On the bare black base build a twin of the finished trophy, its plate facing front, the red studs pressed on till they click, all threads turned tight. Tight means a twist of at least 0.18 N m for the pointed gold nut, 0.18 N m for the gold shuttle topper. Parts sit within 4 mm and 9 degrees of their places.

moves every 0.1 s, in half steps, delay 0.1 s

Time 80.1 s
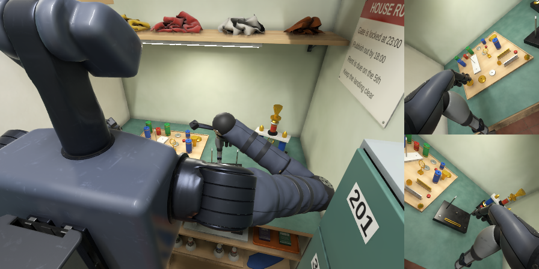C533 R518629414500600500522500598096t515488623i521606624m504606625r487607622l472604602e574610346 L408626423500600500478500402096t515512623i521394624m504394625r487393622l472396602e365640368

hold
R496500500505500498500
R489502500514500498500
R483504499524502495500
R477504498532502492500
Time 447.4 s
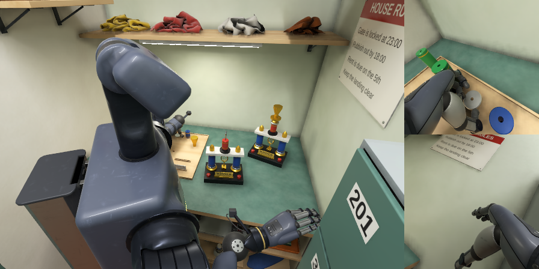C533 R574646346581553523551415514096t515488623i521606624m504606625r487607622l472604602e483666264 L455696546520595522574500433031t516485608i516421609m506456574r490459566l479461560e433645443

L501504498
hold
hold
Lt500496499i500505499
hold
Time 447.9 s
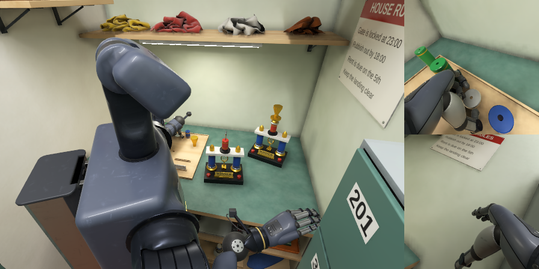C533 R574646346581553523551415514096t515488623i521606624m504606625r487607622l472604602e483666264 L455697545520595522574500433030t516484608i516422609m506456574r490459566l479461560e433645442

Lt500496499
Lt501496499i501506499
Lt501496499
Li501505500
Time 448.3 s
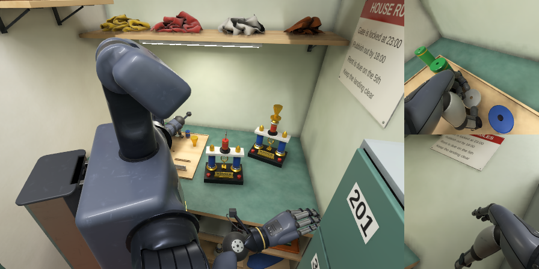C533 R574646346581553523551415514096t515488623i521606624m504606625r487607622l472604602e483666264 L455697545520595522574500433022t517480607i517429608m506456574r490460566l479461560e433645442

Lt499501500i500501500
Lt499498499i500504498m500500498r500500498l500500499
Lt500495498i501506497m500500497r500500497l500500497
Lt500493498i501506497m500500497l501500497
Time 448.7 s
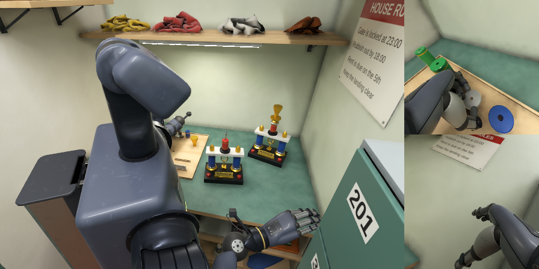C533 R574646346581553523551415514096t515488623i521606624m504606625r487607622l472604602e483666264 L455696545520595522574500433022t516480607i517429608m506456572r490460564l479461558e433645442

L500496500t500493498i501509497m500500497r500500497
L500488500m500500497r500500497l501499498
L500476500m500500497l500500498
L498464499m500500497r500500497l500500498
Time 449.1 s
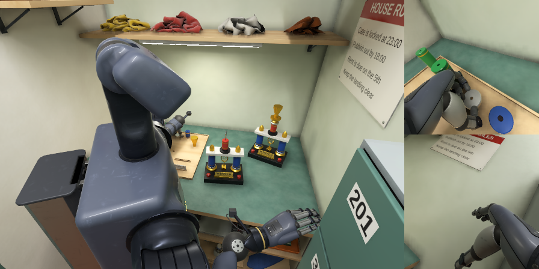C533 R574646346581553523551415514096t515488623i521606624m504606625r487607622l472604602e483666264 L455694545520595522574500433022t517479607i517429608m506456569r490460561l479460555e433645443

L498458499
L500462500m500500497r500499497l500499498
L502472501e490490507
L500482500m500500497r500499498l500499498
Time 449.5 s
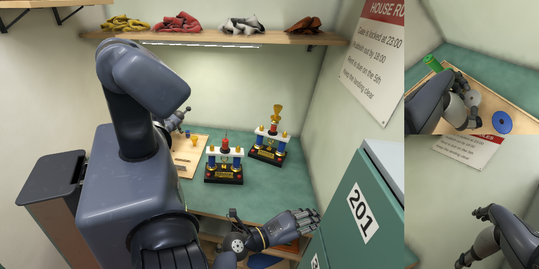C533 R574646346581553523551415514096t515488623i521606624m504606625r487607622l472604602e483666264 L455686545520595522574500433022t517479607i517429608m506456565r490459558l478460553e431644443

L500492500
hold
Lm500499499r500499499l500499499
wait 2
R500496500 L500496500
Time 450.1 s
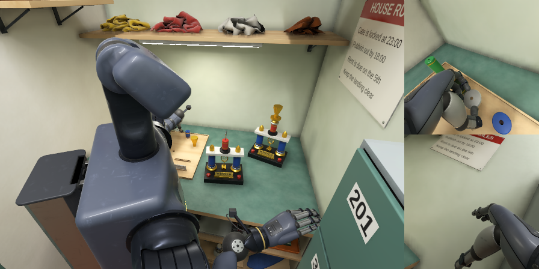C533 R574646346581553523551415514096t515488623i521606624m504606625r487607622l472604602e483666264 L455685545520595522574500433022t517479607i517429608m506455563r490458556l478458551e430643444

R500486500e500488500 L500486500e500486500
R500472500e500470500 L500472500e500470500
R500460500e500458500 L500458500e500460500
R498450499e501458503 L499450497e500456500
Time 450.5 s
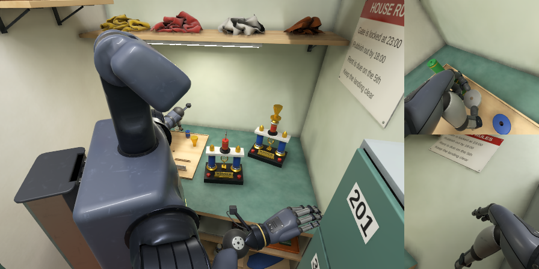C533 R574640346581553523551415514096t515488623i521606624m504606625r487607622l472604602e483661265 L455680546520595522574500433022t517479607i517429608m506455563r490458556l478458551e430638444

R498448499e501458503 L499446497e499456502
R500452500e501458503 L500450500e499456502
R503456499e500458500 L500458500e501458503
R501460498e500458500 L500462500e502458501
